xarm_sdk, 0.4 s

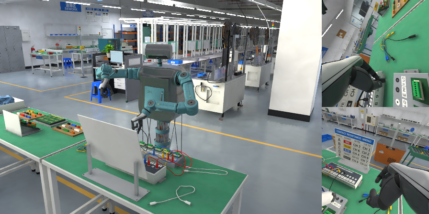R 521 -97 384, -12 46 -88, 99 -2 -14, 11, tips 17 28 107, 18 66 108, 6 43 74. L 470 101 152, 28 18 -94, -71 69 -8, 0, tips 15 -37 124, 16 -58 126, 6 -45 63. Base. Camera 1741 1193 832, -79 -55 -28, -57 82 1
right.set_servo_cartesian([520.5, -97.4, 384.1, -170.7, -26.7, 84.9])
right.set_gripper_position(99)
right.move_thumb(17.3, 28.4, 107.0)
right.move_index(17.5, 65.6, 107.8)
right.move_middle(6.3, 43.5, 73.8)
left.set_servo_cartesian([470.5, 101.4, 151.8, -174.9, 18.7, -132.6])
left.set_gripper_position(0)
left.move_thumb(14.6, -37.4, 124.4)
left.move_index(16.0, -57.5, 125.6)
left.move_middle(6.5, -45.1, 62.8)
base.move(0.0, 0.0, 0.0)

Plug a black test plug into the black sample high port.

right.set_servo_cartesian([520.0, -97.9, 383.1, -170.7, -26.6, 85.0])
right.move_thumb(17.2, 28.5, 106.9)
right.move_index(17.5, 65.4, 107.8)
right.move_middle(6.3, 44.3, 73.2)
left.set_servo_cartesian([470.6, 116.3, 103.5, -179.5, 34.0, -137.1])
left.move_thumb(18.7, -50.4, 120.4)
left.move_index(18.0, -44.6, 121.6)
left.move_middle(6.5, -45.1, 61.8)
